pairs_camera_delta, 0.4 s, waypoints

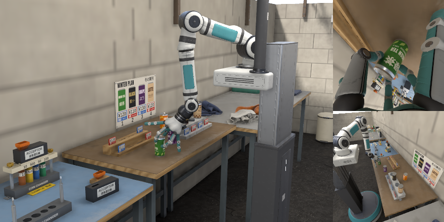R -31 155 1972, -63 75 22, -9 21 -97, 53, tips 0 -32 148, 112 -36 130, 21 29 147, -21 29 147, -113 -36 129. Base. Camera 656, 0 -98 -21

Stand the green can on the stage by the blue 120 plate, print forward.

position x=+0 y=+0 z=+0 grip=-17 thumb thumb_x=+0 thumb_y=+16 thumb_z=-7 index index_x=-7 index_y=+2 index_z=+6 middle middle_x=-8 middle_y=-12 middle_z=-5 ring ring_x=+7 ring_y=-10 ring_z=-5 little little_x=+7 little_y=+2 little_z=+6
